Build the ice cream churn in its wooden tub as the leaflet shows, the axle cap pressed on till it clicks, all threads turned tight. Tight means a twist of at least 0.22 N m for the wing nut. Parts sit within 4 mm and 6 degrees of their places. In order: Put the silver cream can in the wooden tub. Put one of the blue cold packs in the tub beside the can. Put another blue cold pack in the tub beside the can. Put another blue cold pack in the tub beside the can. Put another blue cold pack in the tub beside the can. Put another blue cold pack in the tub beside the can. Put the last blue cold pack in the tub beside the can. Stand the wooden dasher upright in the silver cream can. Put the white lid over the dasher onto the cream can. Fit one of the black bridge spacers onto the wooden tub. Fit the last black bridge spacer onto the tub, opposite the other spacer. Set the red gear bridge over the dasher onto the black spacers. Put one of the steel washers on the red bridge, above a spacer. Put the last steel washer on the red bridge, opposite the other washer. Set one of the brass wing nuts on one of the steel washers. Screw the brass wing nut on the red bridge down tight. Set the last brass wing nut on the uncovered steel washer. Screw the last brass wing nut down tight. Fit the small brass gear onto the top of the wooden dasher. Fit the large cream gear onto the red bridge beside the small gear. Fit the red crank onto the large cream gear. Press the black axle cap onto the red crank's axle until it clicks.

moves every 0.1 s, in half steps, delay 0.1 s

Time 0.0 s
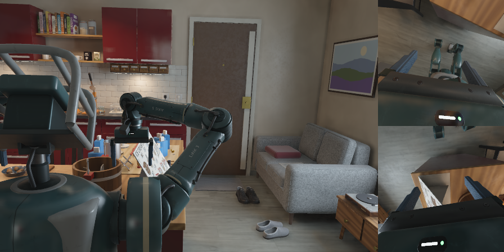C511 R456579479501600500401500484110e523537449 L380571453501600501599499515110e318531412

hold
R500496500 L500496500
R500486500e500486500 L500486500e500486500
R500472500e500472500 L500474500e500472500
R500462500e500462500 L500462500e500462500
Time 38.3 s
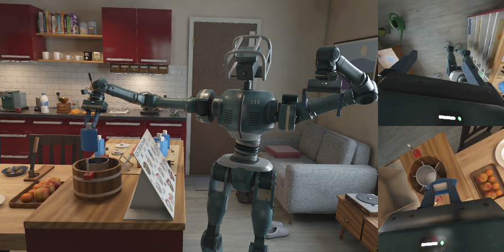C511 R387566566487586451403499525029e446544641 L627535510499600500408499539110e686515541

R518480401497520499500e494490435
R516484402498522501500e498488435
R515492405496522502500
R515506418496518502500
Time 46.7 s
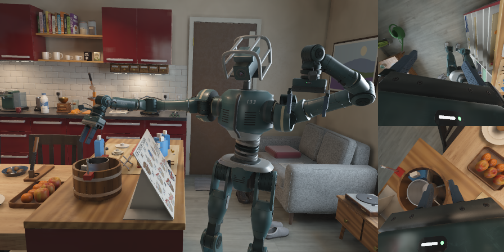C511 R382584565469585458420500560037e448549643 L611535505499600500415499552110e674515528

B500500493
B500500494
B500500494
B500500494
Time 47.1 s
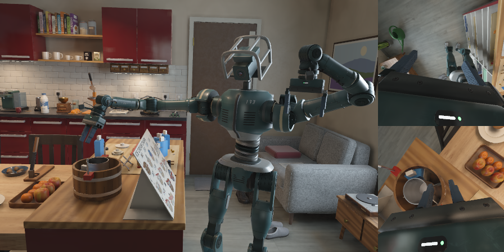C511 R381584569468585459421500561037e448549646 L608535505499600500416499554110e672515525

B500500495
B500500496
B500500496
B499500497
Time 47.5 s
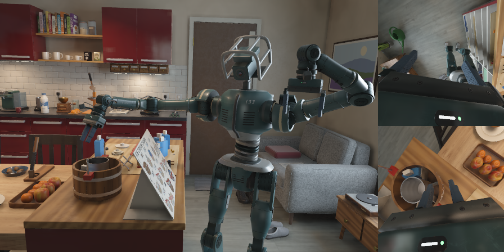C511 R380584572468585459422500563037e449549648 L607535504499600500417499555110e670515524

B499500497
hold
B500500499
hold
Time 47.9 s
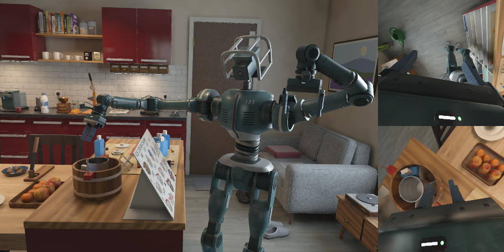C511 R380584574467585459422500563037e449549649 L606535504499600500417499556110e670515524

B500500497
B500500489
B500500477
B499499464
